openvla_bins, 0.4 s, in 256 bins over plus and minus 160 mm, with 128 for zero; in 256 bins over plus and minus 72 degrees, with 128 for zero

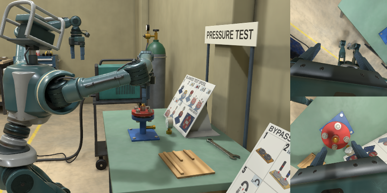R 5 10 1427, 0 98 22, 20 -21 96, 79. L -405 -236 1699, 0 98 21, 65 16 -74, 110. Base. Camera 499, 0 -98 -21

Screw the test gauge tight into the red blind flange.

156 129 135 128 53 111 182 128 128 128 128 128 128 255 128 128 128
